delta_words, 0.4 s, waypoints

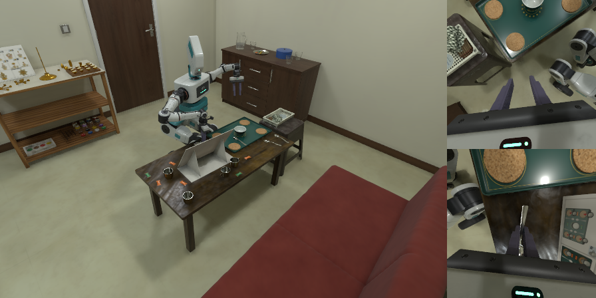R -141 1203 1747, 0 100 0, 47 0 -88, 9. L 155 1027 2307, 8 97 -25, -95 0 -31, 45. Base. Camera 1245, 1 59 81, 100 -2 0

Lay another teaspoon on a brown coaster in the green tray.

R right 42 up 25 away 44 ccw 25 close 9 L right 0 B500500500
